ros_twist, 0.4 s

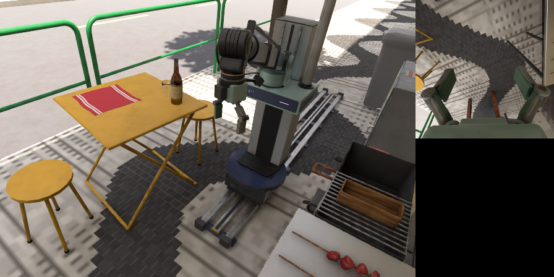R 863 218 379, 4 6 -100, 33 94 7, 96. Camera 1437 546 796, -67 -46 -58, -60 80 5

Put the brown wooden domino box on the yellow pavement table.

twist: {linear: {x: -0.101, y: 0.168, z: -0.032}, angular: {x: 0.33, y: 0.02, z: -0.58}}
gripper: {position: 0.096}
